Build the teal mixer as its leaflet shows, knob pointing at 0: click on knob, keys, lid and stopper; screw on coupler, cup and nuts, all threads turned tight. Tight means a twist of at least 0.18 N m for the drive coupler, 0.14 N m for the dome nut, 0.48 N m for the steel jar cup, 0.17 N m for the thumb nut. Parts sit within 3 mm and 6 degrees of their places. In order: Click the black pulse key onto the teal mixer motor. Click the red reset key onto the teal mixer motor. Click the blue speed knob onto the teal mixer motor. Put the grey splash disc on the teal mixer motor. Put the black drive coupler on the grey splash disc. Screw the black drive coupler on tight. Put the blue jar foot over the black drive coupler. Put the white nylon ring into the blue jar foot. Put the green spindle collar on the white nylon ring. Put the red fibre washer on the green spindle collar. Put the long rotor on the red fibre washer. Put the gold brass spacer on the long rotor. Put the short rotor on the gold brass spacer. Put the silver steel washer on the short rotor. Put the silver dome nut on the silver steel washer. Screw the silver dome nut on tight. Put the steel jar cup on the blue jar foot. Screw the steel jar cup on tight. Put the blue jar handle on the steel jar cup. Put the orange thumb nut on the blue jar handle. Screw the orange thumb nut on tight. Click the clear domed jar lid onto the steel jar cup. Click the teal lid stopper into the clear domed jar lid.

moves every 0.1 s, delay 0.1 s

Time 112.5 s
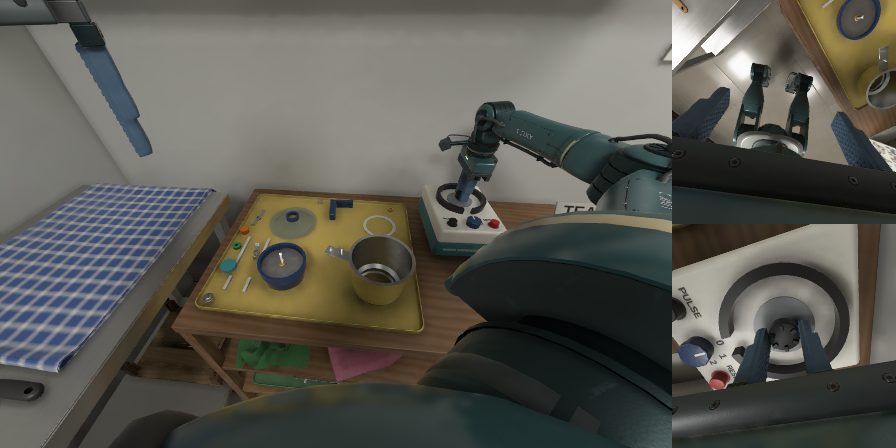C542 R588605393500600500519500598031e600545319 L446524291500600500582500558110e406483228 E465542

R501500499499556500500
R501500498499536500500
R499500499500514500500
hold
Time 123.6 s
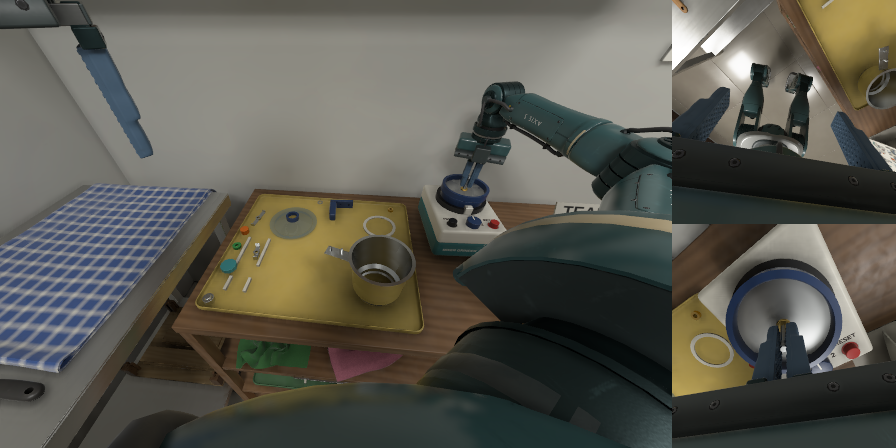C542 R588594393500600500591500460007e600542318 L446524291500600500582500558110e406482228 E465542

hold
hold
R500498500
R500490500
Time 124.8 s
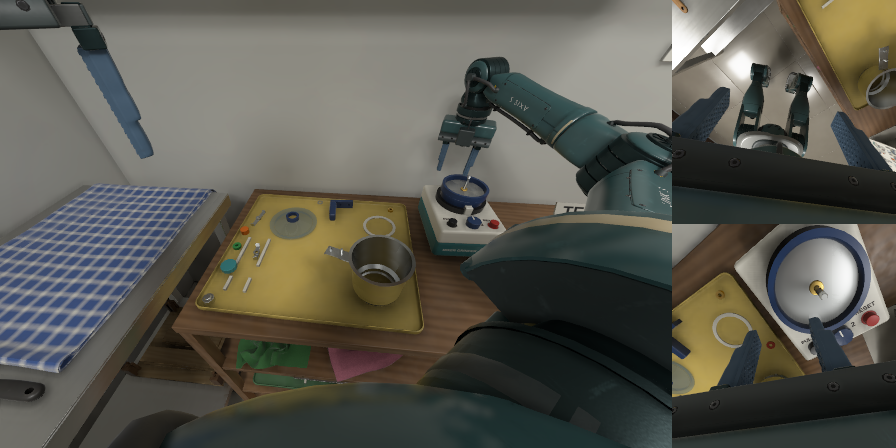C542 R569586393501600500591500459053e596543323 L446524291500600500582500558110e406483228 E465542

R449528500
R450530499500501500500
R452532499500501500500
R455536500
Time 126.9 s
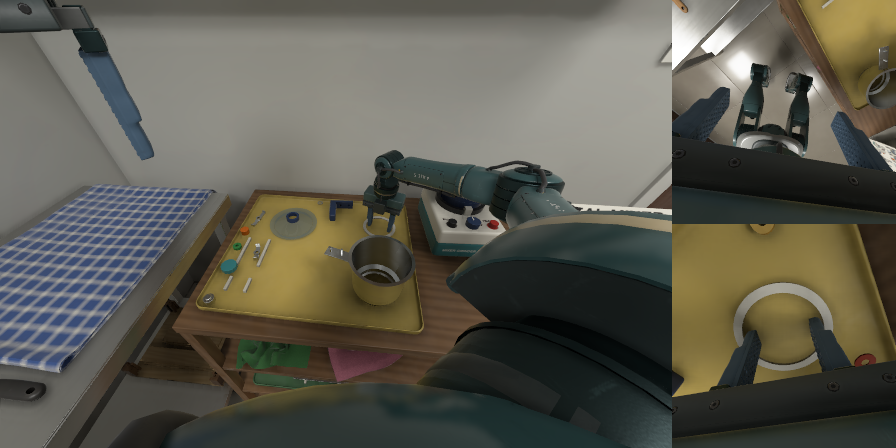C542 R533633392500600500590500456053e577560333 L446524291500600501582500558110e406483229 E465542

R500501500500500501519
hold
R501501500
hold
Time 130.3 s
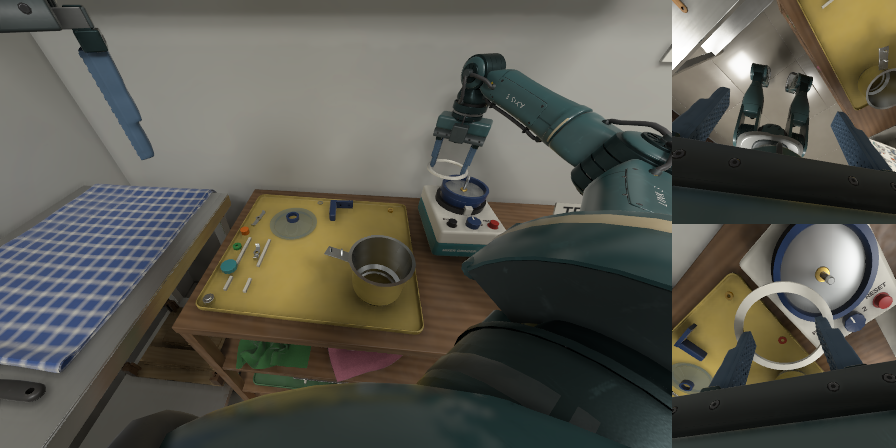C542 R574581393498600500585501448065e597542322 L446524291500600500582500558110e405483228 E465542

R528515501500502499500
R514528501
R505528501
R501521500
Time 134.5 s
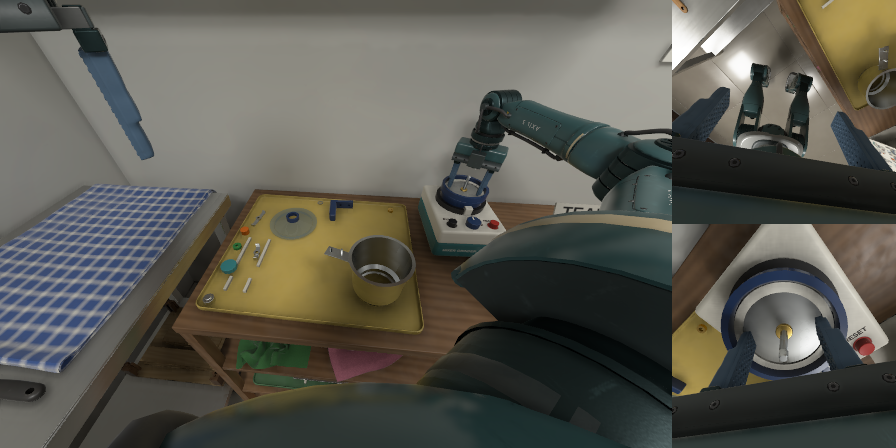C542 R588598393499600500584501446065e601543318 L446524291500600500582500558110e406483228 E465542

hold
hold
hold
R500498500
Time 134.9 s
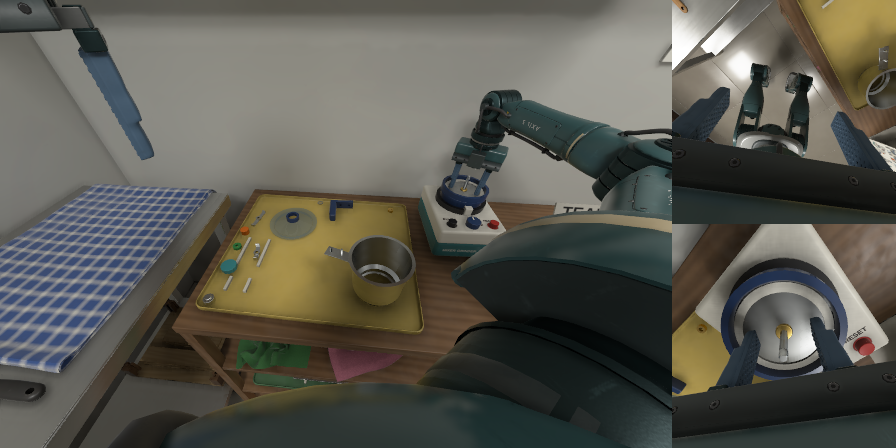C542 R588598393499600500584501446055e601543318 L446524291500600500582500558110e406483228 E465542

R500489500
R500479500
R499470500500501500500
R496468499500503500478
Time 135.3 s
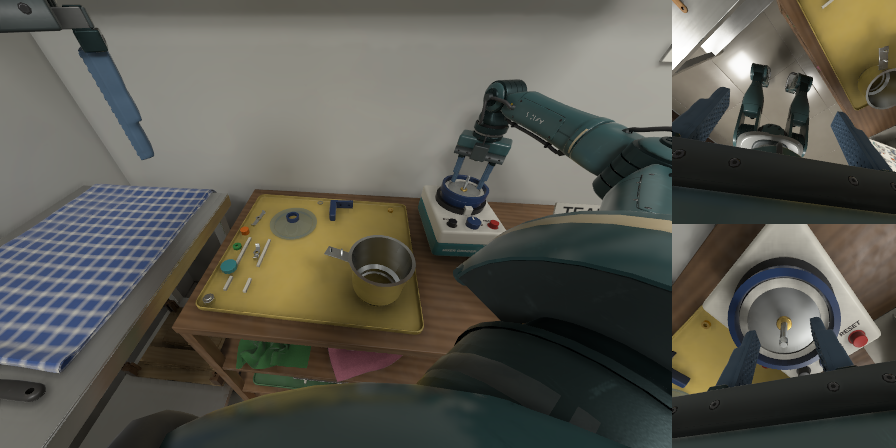C542 R588592393499600500584501446055e601542318 L446524291500600500582500558110e405483228 E465542

R485477498500506500500
R472489497500509500500
R459501495500512500500
R450509494499515500500
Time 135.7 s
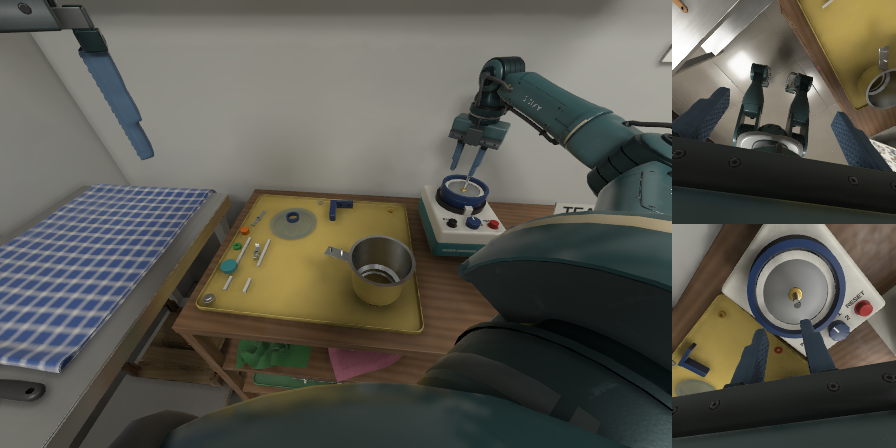C542 R579583392499600501577501437033e599542320 L446524291500600500582500558110e405483228 E465542

R446514494499516500500
R445516494500517500500
R444517493500517500500
R444517493500517501500
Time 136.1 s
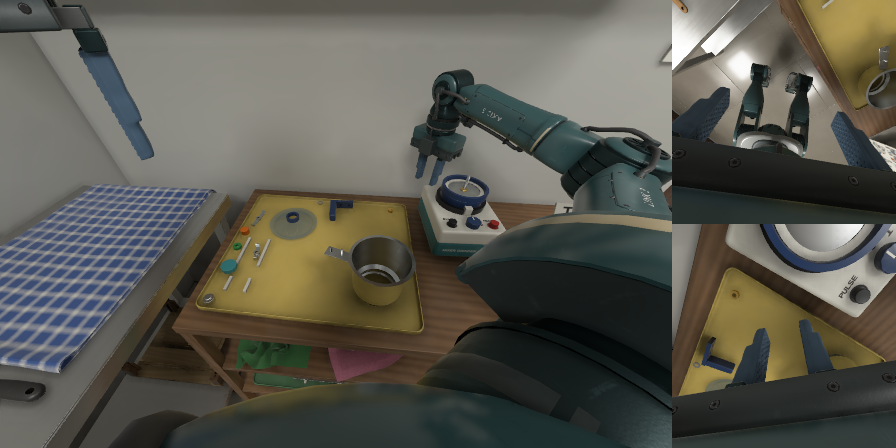C542 R555590389500600500560500420033e595545324 L446524291500600500582500558110e406483228 E465542

R445516493500518501500
R445516494500518500500
R444516494500517500500e470511517
R444516493499517501500e468510516
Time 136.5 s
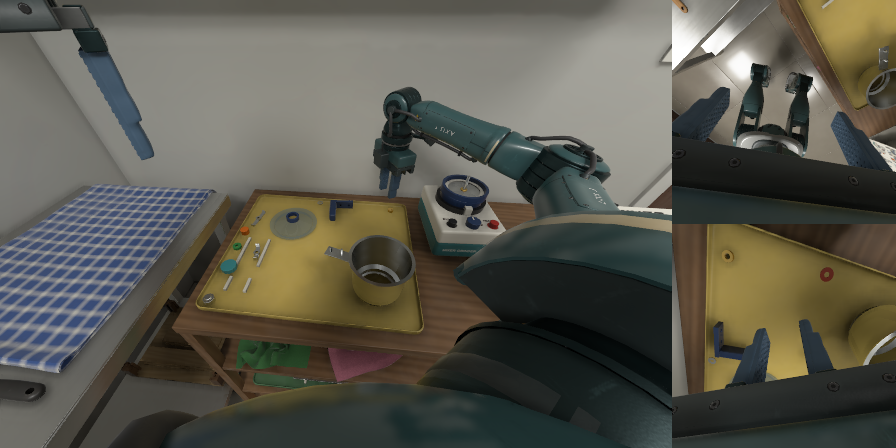C542 R530597386500600500537500407033e584550331 L446524291500600500582500558110e405483228 E465542

R445516494500517501500
R445517494500517500500
R444516493500517500500
R444516493500517500500
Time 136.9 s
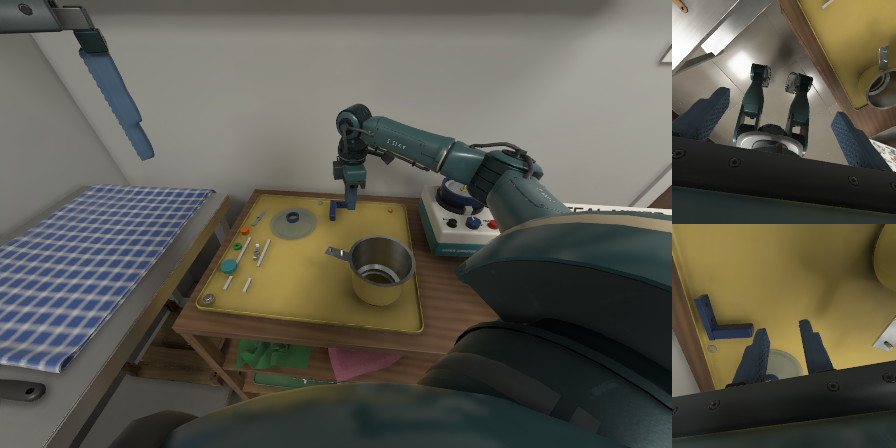C542 R505604383500600500511500401033e568555338 L446524291500600500582500558110e405483228 E465542

R445516493500517500500
R446516494500517501500
R449515494500516501500
R456513494500514500500
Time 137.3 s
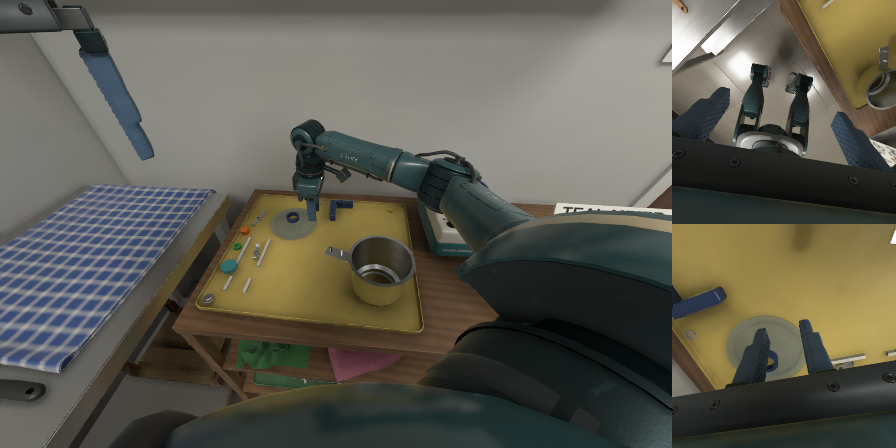C542 R481611380500600500485500401033e548560341 L446524291500600500582500558110e406483228 E465542

R466510496500510500500
R477507497500507500500
R489503499
hold
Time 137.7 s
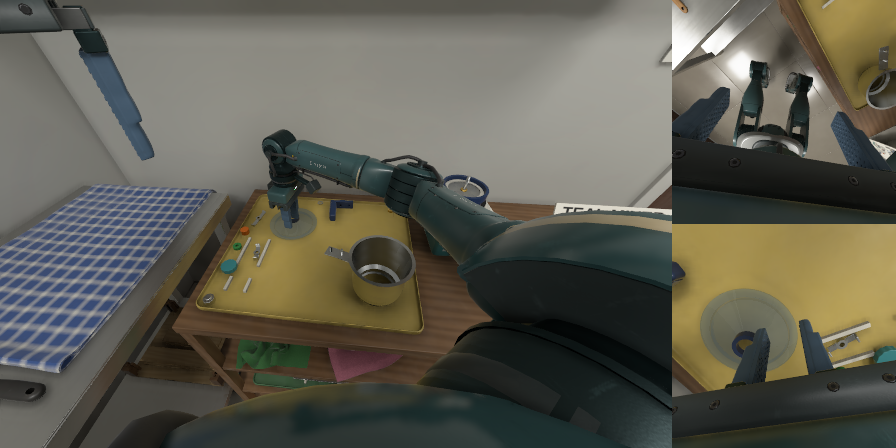C542 R467615378501600500471500404033e532562340 L446524291500600500582500558110e406483228 E465542

hold
hold
B502503506
B507509521
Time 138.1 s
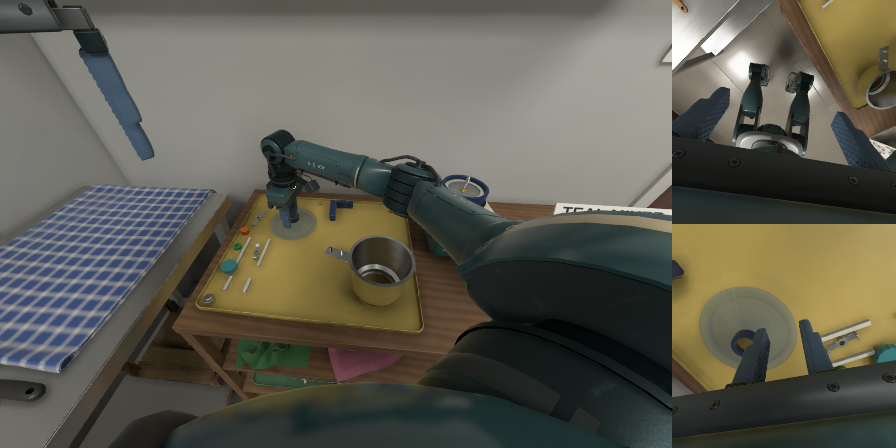C542 R467615378500600500472500404033e532562340 L446524291500600500582500558110e405483229 E465542

B513516538
B517521548
B517521548
B514517538
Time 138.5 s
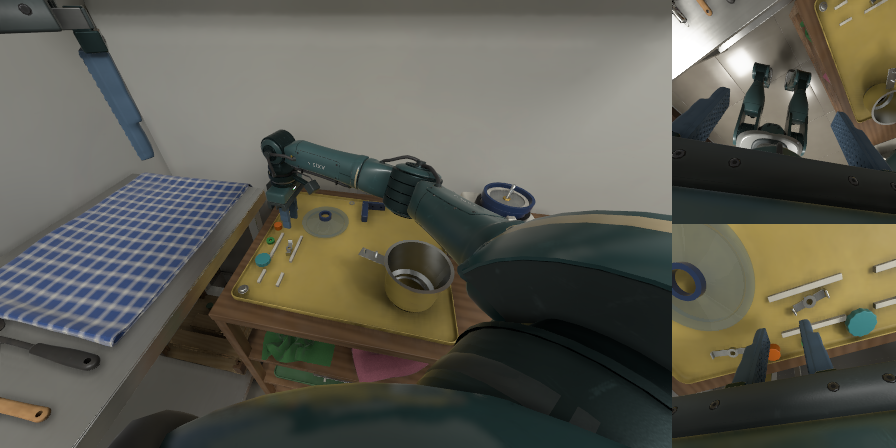C542 R467615378500600500472500404033e533562340 L446525291500600500582500558110e406483228 E465542

B507509520
R502500500
hold
hold
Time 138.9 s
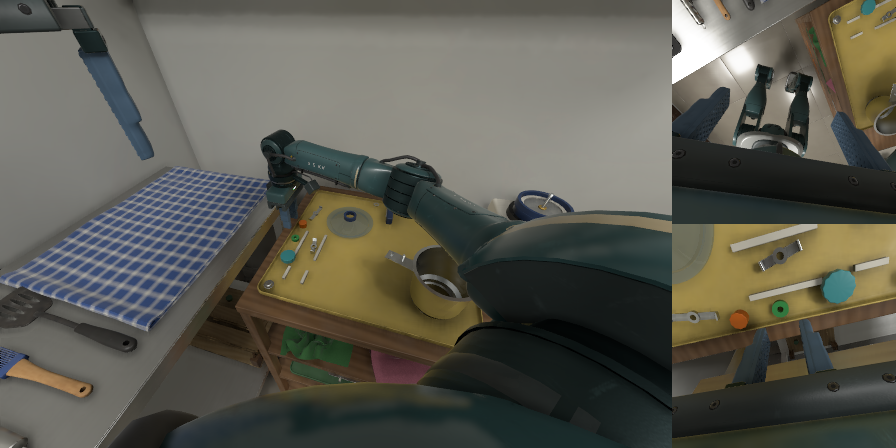C542 R467615378501600500472500404033e532562340 L446524291500600500582500558110e405483228 E465542

hold
hold
hold
R500512501
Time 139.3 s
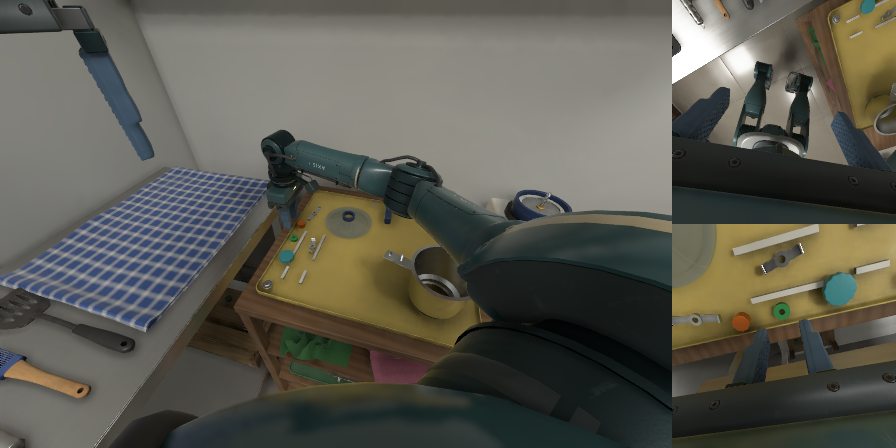C542 R467615378500600500472500404033e532562340 L446524291500600500582500558110e405483228 E465542

R499525502
R499533502
R500533502
R500527501
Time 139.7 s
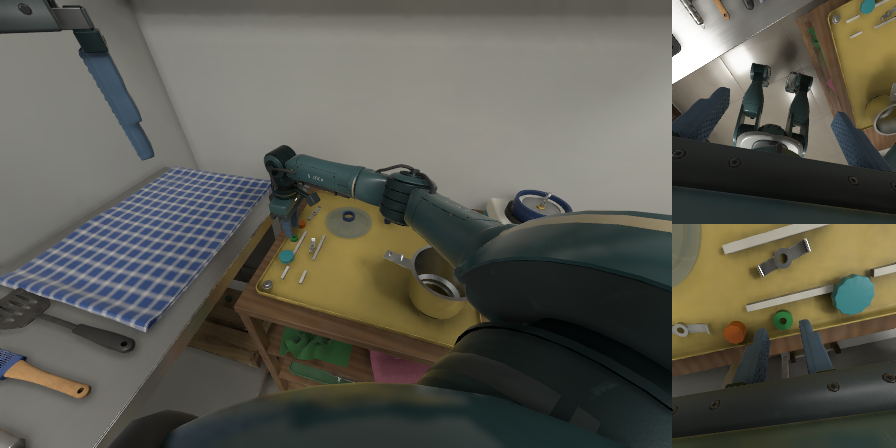C542 R467626378501600500472500404033e531565339 L446524291500600500582500558110e406483228 E465542

R499517500
R500508500
hold
R500500500
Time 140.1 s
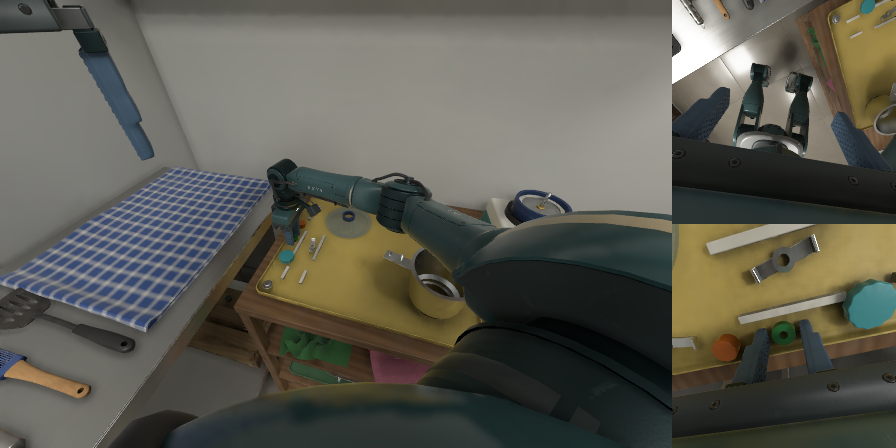C542 R467633379500600500472500404033e529568337 L446524291500600500582500558110e405483228 E465542

R500500500500499500480
hold
hold
hold
hold
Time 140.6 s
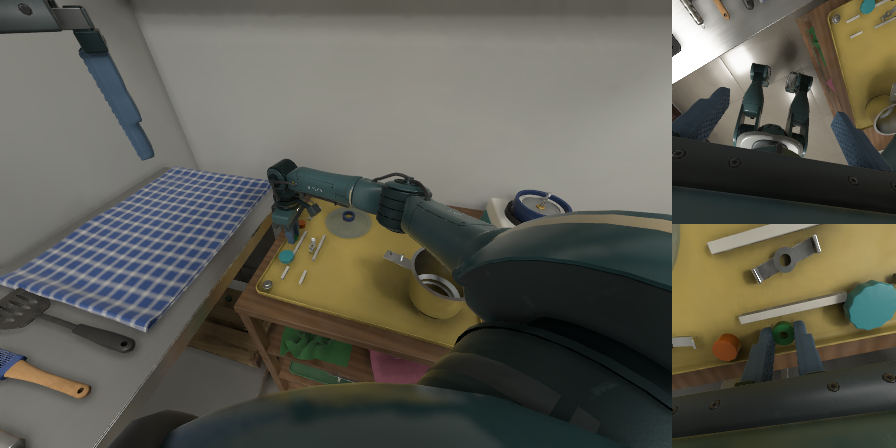C542 R467633379500600500473500404021e529568337 L446524291500600500582500558110e405483228 E465542

hold
R500489500
R501478500
R507466501
R516460501500501500500
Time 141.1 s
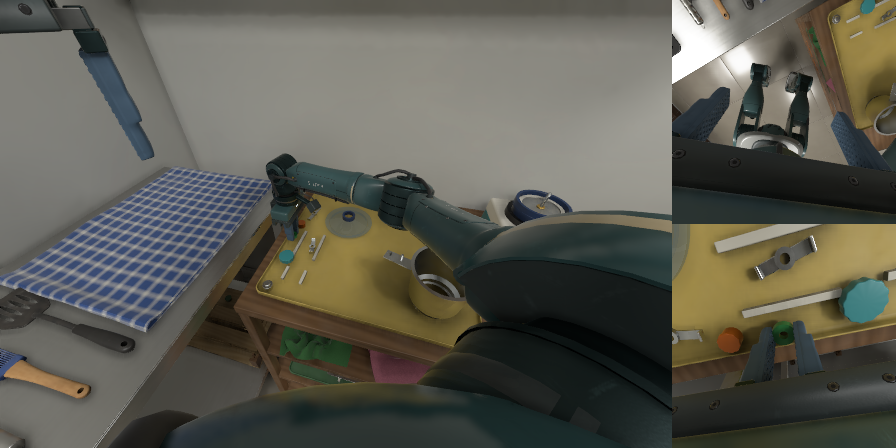C542 R467628379500600500473500404021e531566338 L446524291500600500582500558110e406483228 E465542

R531460504
R544465505
R553472506
R557479507
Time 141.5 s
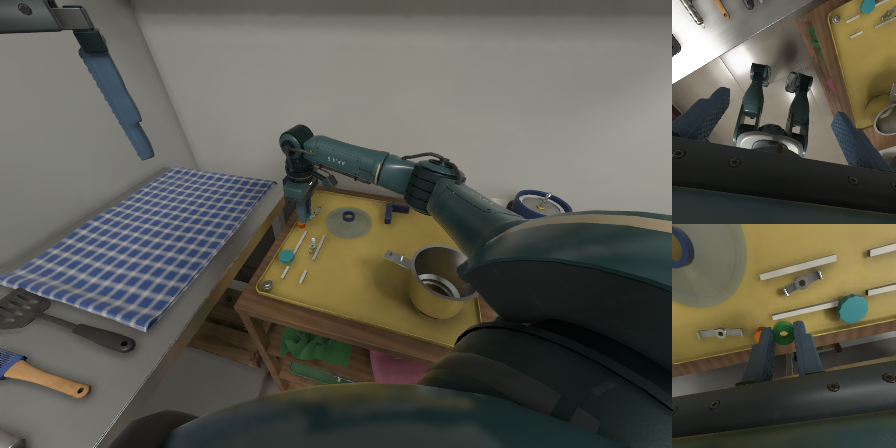C542 R480611380500600500472500404021e545560341 L446524291500600500582500558110e405483228 E465542

R558484507
R558485507500501500500
R559486507
R559486507
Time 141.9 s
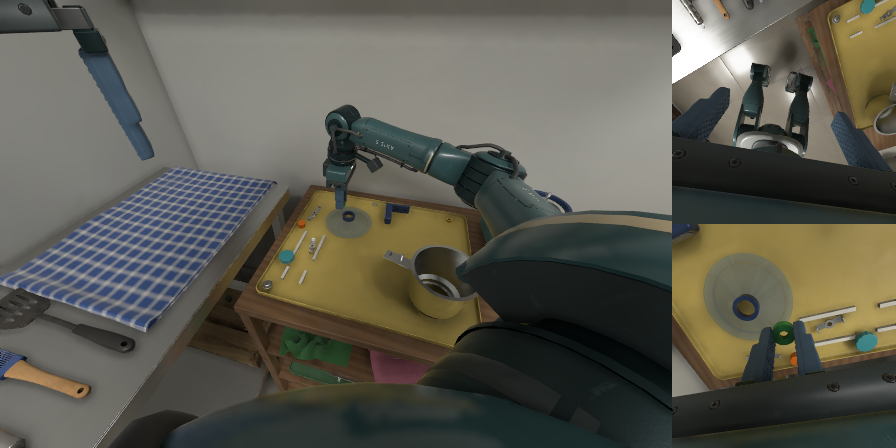C542 R505603383500600500471500404021e566556339 L446524291500600500582500558110e405483228 E465542

R558486506
R558486507
R558487507
R559487507500501499500
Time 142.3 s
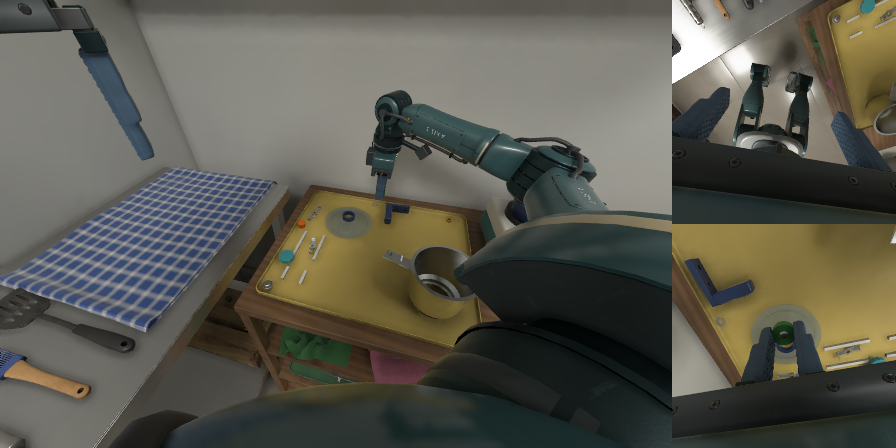C542 R535596387500600500471500404021e587549330 L446524291500600500582500558110e405483228 E465542

R559486507
R559486507
R558487506
R558487506
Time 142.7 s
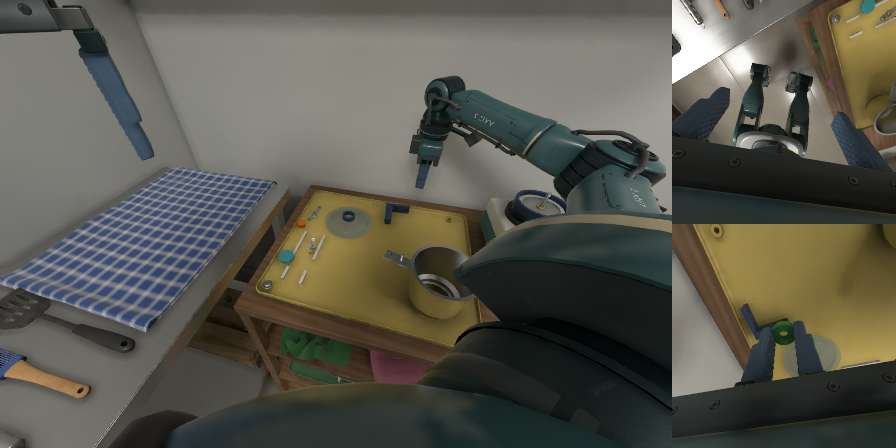C542 R561590390500600500470500405021e596544323 L446524291500600500582500558110e405483228 E465542

R554487506500501500500
R548488506
R538492505
R526494503
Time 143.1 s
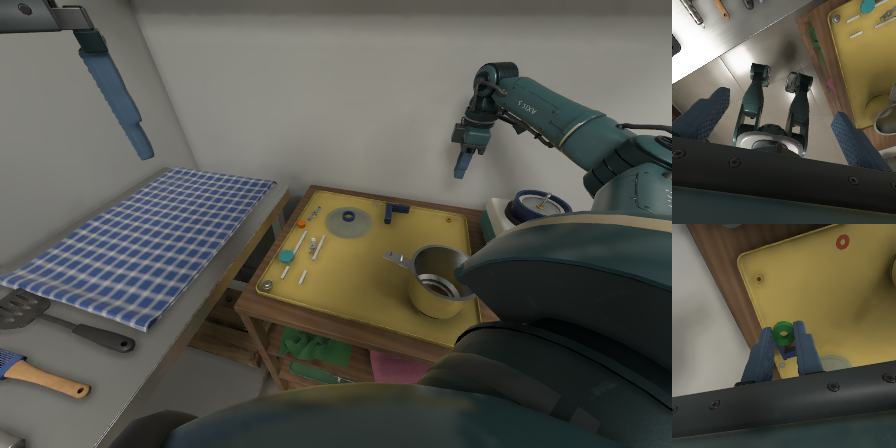C542 R582585392500600500469499405021e599542320 L446524291500600500582500558110e405483228 E465542

R513497501
hold
hold
hold
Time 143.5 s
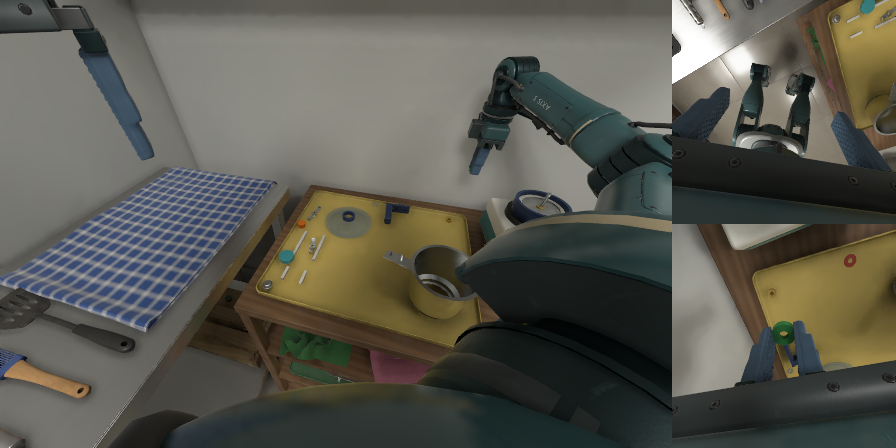C542 R589583393500600500469500405021e599542320 L446524291500600500582500558110e405483228 E465542

B498498495
B493492481
B487486463
B483482452
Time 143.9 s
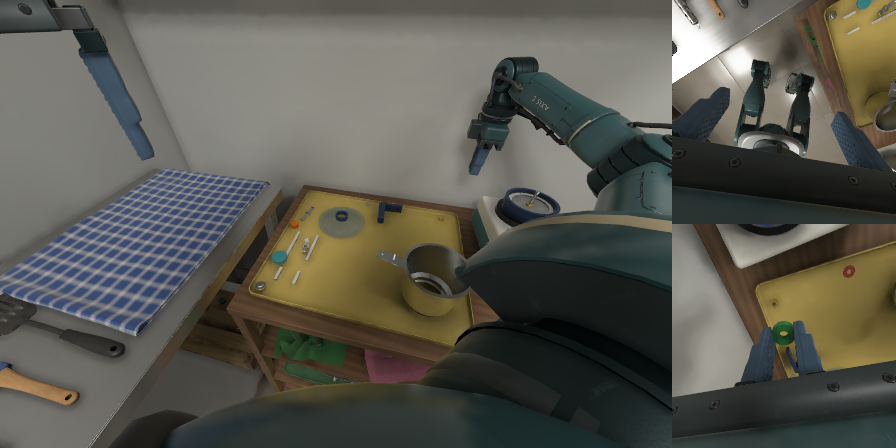C542 R589583393501600500469500405021e600542319 L446525291500600500582499558110e406483228 E465542

B483481451
B487485462
B493492480
hold
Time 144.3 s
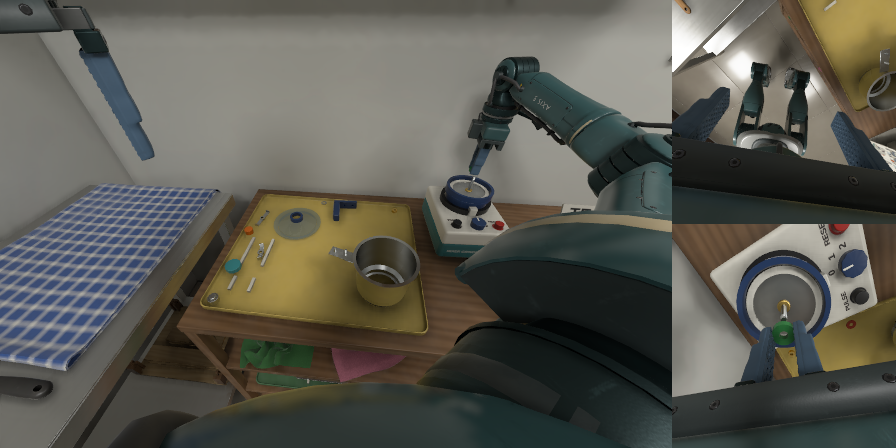C542 R589584393499600500469500405021e599542319 L446524291500600500582500558110e405483228 E465542

hold
hold
hold
hold
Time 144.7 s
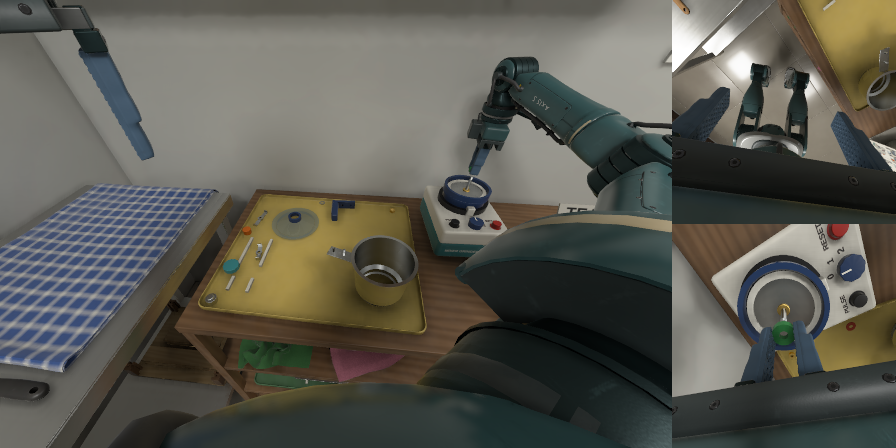C542 R589584393500600500469500405021e599542320 L446524291500600500582500558110e406483228 E465542

hold
hold
hold
R501501499
R501503499
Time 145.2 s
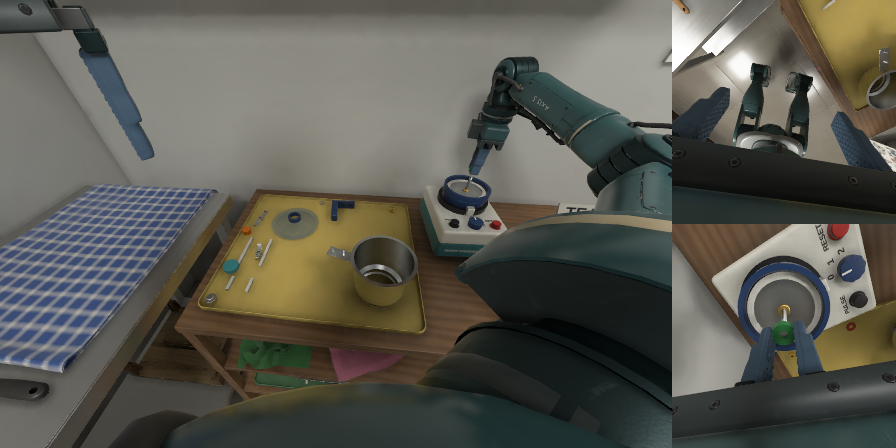C542 R589584393500600500469500405021e599542320 L446524291500600500582500558110e405483228 E465542

R500504500
R500505500
R500506500
R500506500
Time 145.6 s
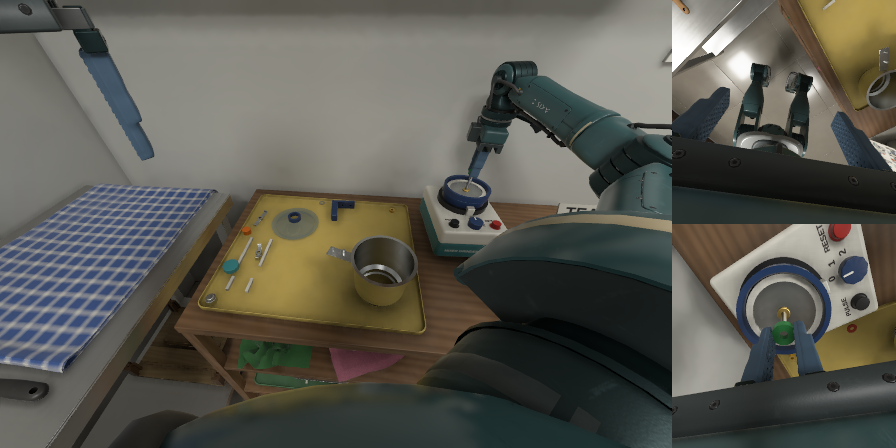C542 R589586393500600500469500405021e600542319 L446524291500600500582500558110e405483228 E465542

R500505500
R500505500
R500505500
R500506500
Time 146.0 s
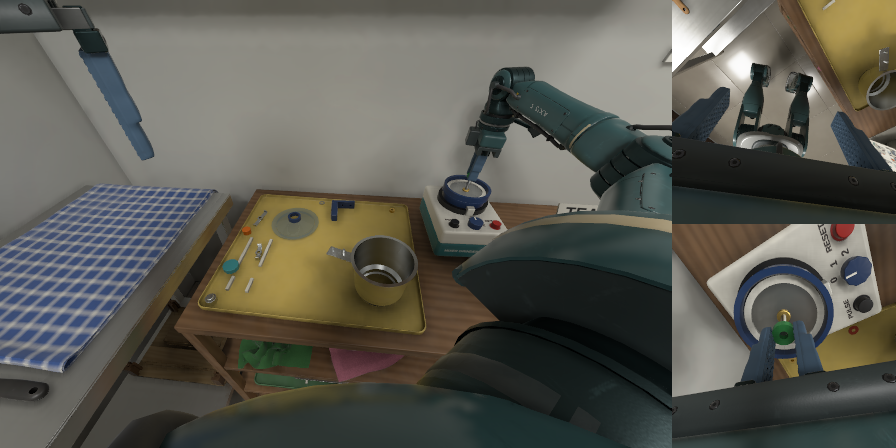C542 R589588393500600500469500405021e600542319 L446524291500600500582500558110e405483228 E465542

R500506500
R500506500
R500505500
R500505500
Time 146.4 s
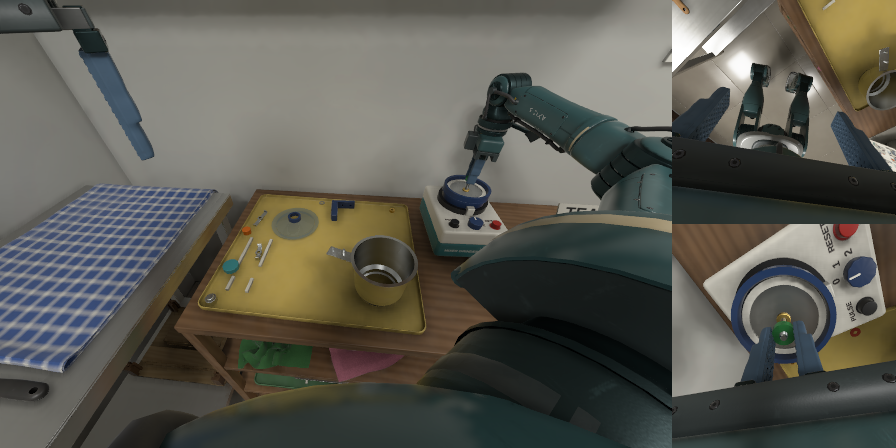C542 R589591393500600500469500405021e600542319 L446524291500600500582500558110e405483228 E465542

R500505500
R500506500
R500506500
R500505501
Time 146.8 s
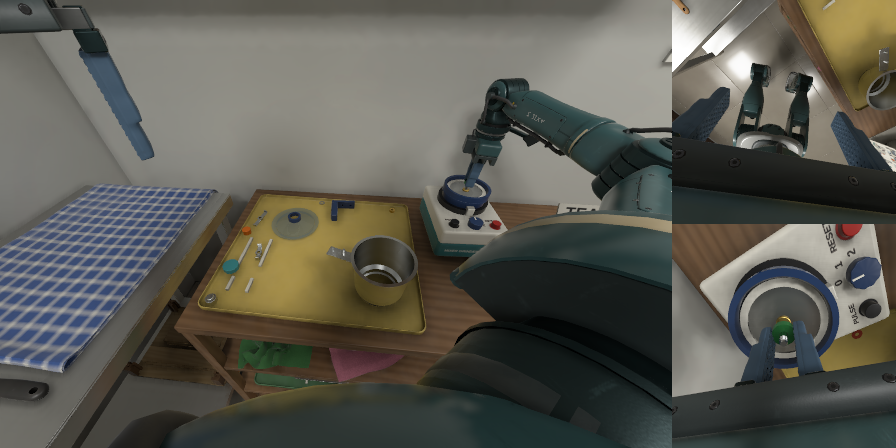C542 R589594393500600500469500405021e601543318 L446524291500600500582500558110e405483228 E465542

R500505501
R500506500
R500506500
R500505500
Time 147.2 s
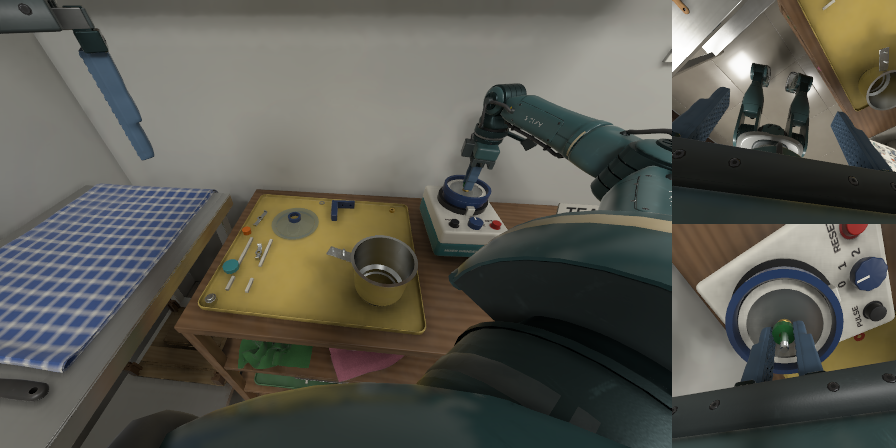C542 R589596393500600500469500405021e600543318 L446524291500600500582500558110e405483228 E465542

R499505500
hold
R500501500
hold
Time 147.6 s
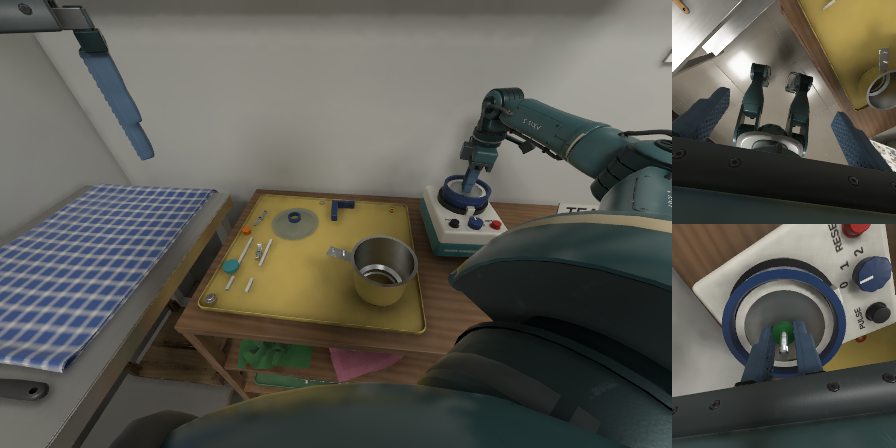C542 R589597393500600500469500405021e600543318 L446524291500600500582500558110e405483228 E465542

hold
R500500500500500500510
hold
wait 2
R500499500
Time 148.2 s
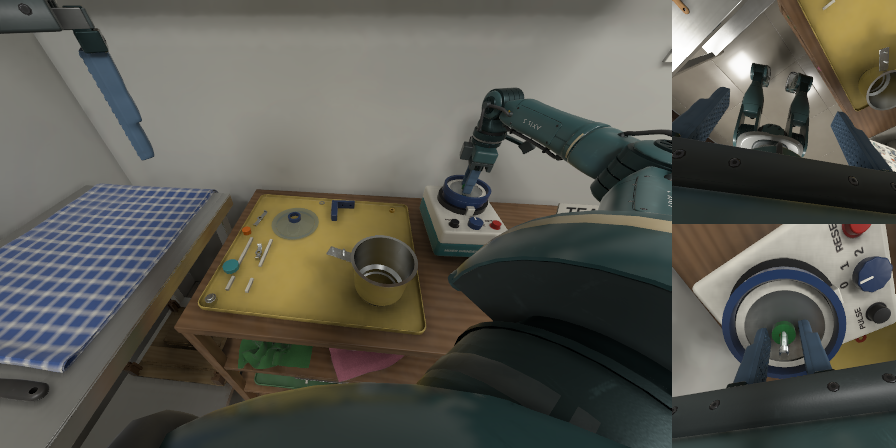C542 R589597393500600500469500405031e600543318 L446524291500600500582500558110e405483228 E465542

R500491500
R500481500
R500472499
R498467498
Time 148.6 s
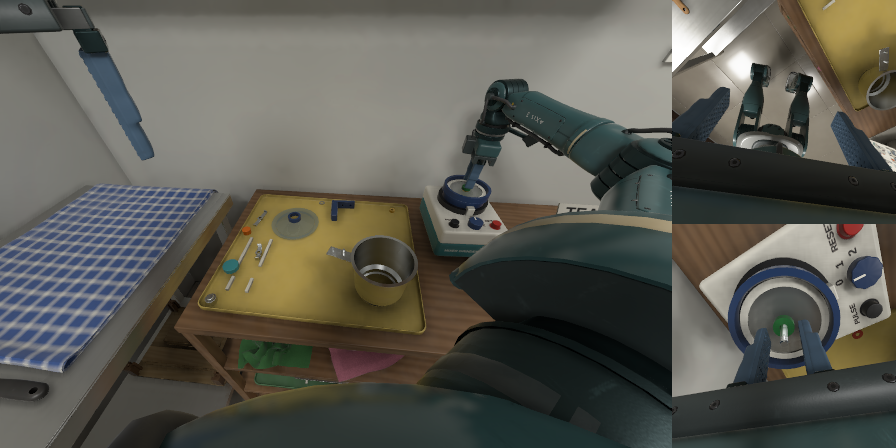C542 R589590393500600500469500405031e600542319 L446524291500600500582500558110e405483228 E465542

R490475494
R480488489
R470503484500499500500
R463515480
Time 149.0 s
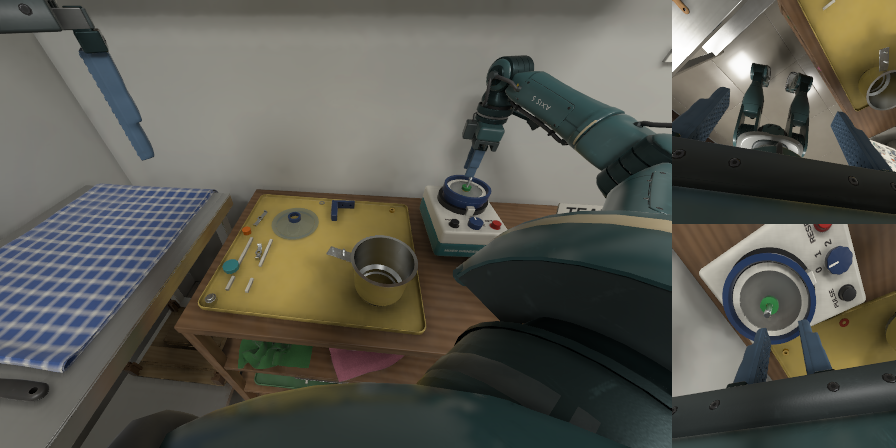C542 R583583389500600500469500405031e601541318 L446524291500600500582500558110e405483228 E465542

R459523477
R457527477500499500500
R458530478
R459533478
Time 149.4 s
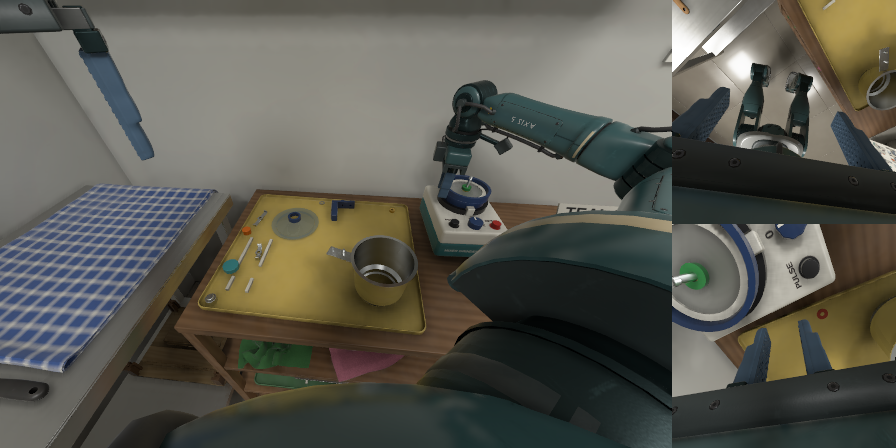C542 R564594379501600500471501404031e604540315 L446524291500600500582500558110e406483228 E465542

R462537480
R467541483500499500500
R476541487
R486538492
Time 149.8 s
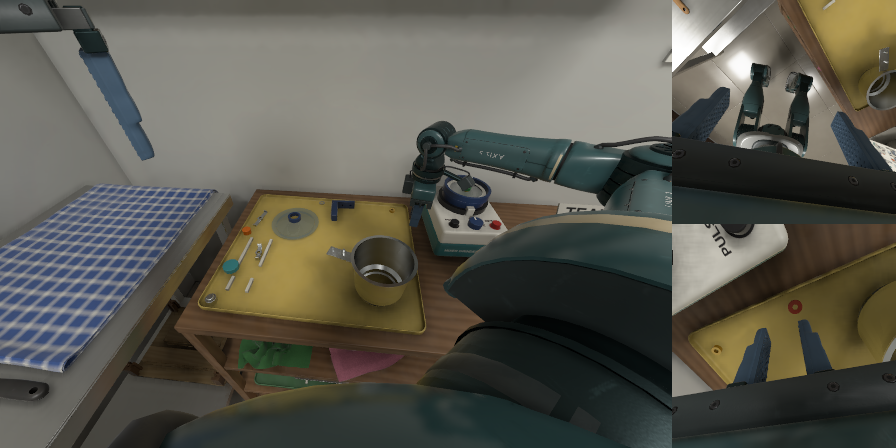C542 R549611371501600500472500404031e602544317 L446524291500600500582500558110e406483228 E465542

R494530497
R498520500
R500510500
R500503500
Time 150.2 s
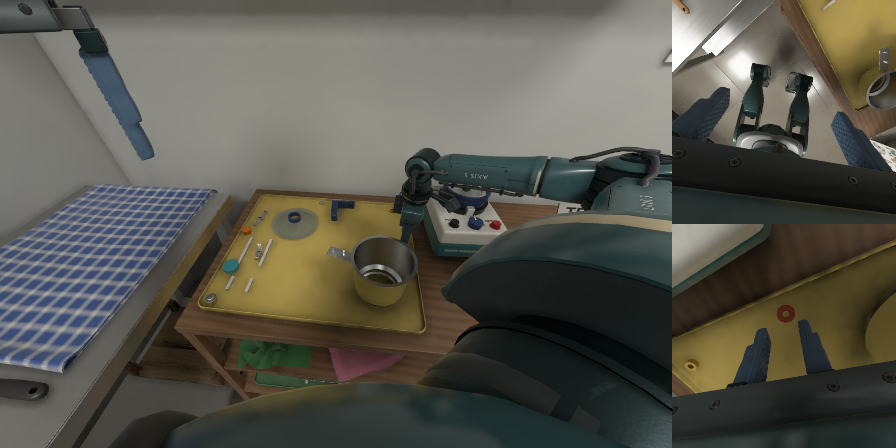C542 R546622369501600500472500404031e599547319 L446524291500600500582500558110e405483228 E465542

hold
hold
R500513499
R500526498499500501500
R500527498
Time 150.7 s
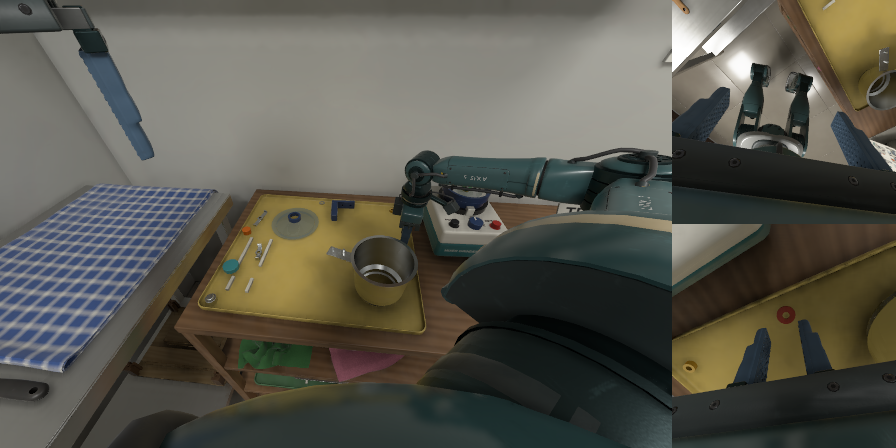C542 R546625369500600500472500404031e599548320 L446524291500600500582500558110e405483228 E465542

R500520499
R500510500
hold
hold
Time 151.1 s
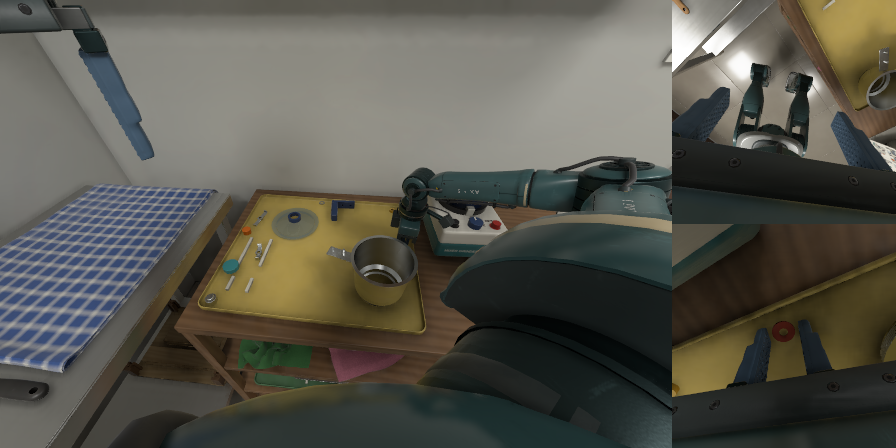C542 R546633369500600500472499404031e598551320 L446524291500600500582500558110e406483229 E465542

R500502500
R500502500500500500481
R500501500
hold
R500500500
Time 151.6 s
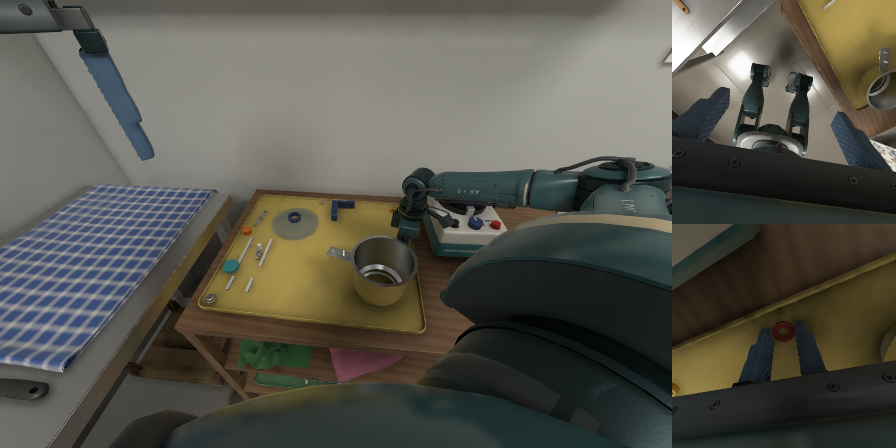C542 R546633369500600499472499404022e598551320 L446524291500600500582500558110e405483228 E465542

hold
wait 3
R500489500
R501476500
R504463502
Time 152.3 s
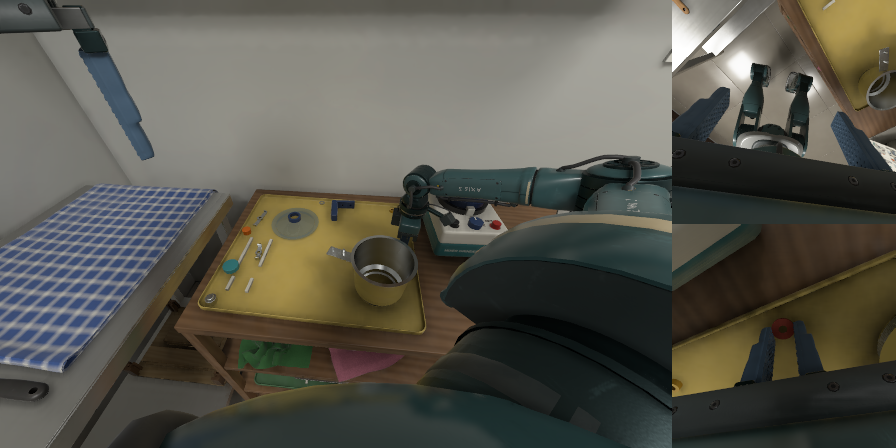C542 R546628368500600500471499404022e599549319 L446524291500600500582500558110e405483228 E465542

R508454504
R516450509
R524450514
R532453518
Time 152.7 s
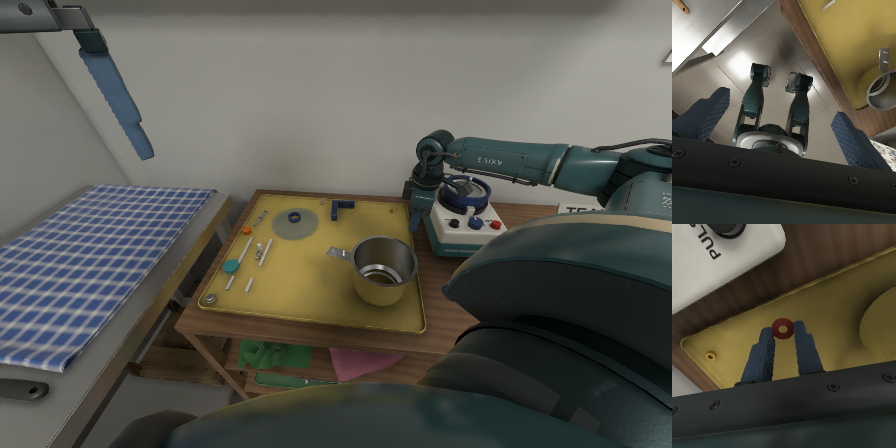C542 R552610372499600500471500404022e602544317 L446524291500600500582500558110e406483228 E465542

R537457520500501499500
R540461523
R541465524500501500500
R542469524
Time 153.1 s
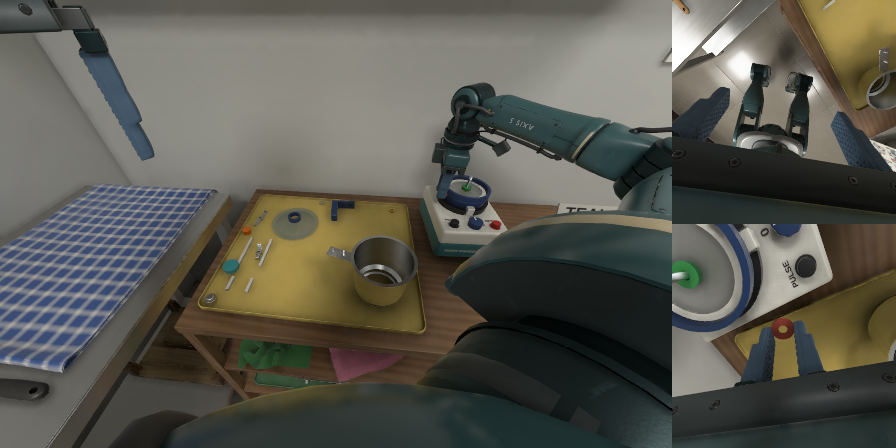C542 R570589383499600499470499405022e603540315 L446524291500600500582500558110e405483228 E465542

R542473524
R537483521
R529495517500501499500
R517507511
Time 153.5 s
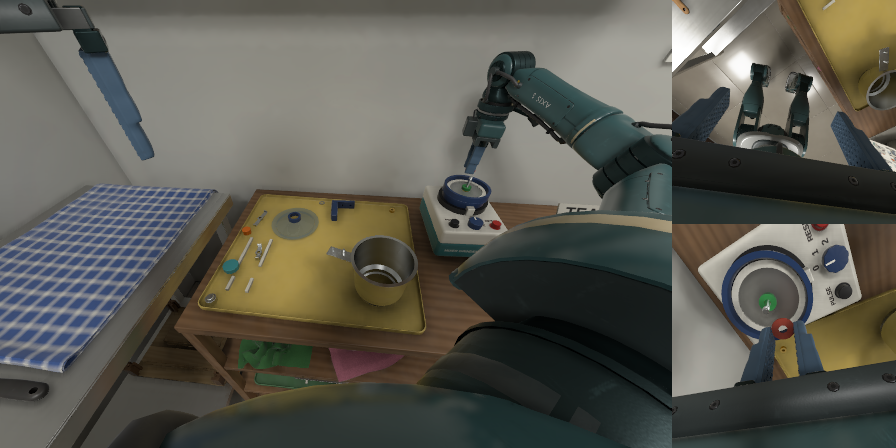C542 R585581391499600499470499405021e600542318 L446524291500600500582500558110e405483228 E465542

R507514505
R502510501
R501503500
hold
